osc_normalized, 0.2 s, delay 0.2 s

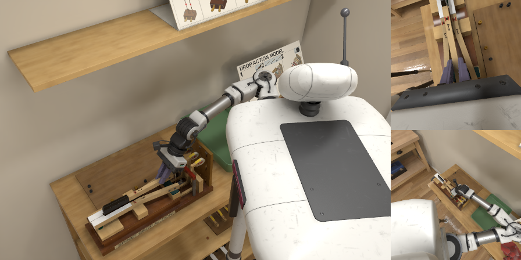R 345 409 1002, -28 48 -83, 86 51 0, 13. Base. Camera -562 379 2093, 73 -8 -68, -10 -100 1

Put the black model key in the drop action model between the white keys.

[0.002, 0.000, -0.026, 0.000, 0.000, 0.000, 1.00, 0.000, 0.000, 0.000]
